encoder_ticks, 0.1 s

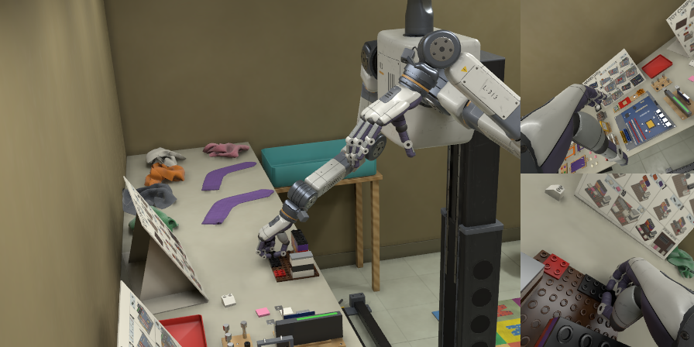R joints -4 29 -34 97 -6 -49 49, 430 -201 9, 1 1 -100, 100 -4 1, 0, tips 19 38 103, 19 58 105, 6 44 68, -10 40 60, -20 39 55. L joints -45 66 90 132 92 -98 18, 308 451 536, 0 0 -100, -100 0 0, 96, tips 15 12 123, 21 -106 124, 4 -106 125, -13 -107 122, -28 -104 102. Torso joints 855. Base. Camera 715 1605 948, -14 -93 -34, -98 17 -7
2002,2372,1664,3149,1976,1489,2609,0,19,38,103,19,58,105,6,44,68,-10,40,60,-20,39,55,1540,2802,3069,3544,3099,936,2252,96,15,12,123,21,-106,124,4,-106,125,-13,-107,122,-28,-104,102,855,0,0,2048

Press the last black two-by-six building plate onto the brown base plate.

2007,2380,1661,3184,1985,1451,2605,1,18,36,105,19,59,106,6,44,70,-10,41,61,-21,40,56,1543,2798,3073,3546,3102,932,2249,96,15,12,123,21,-106,124,4,-106,125,-13,-107,122,-28,-104,102,855,0,0,2048
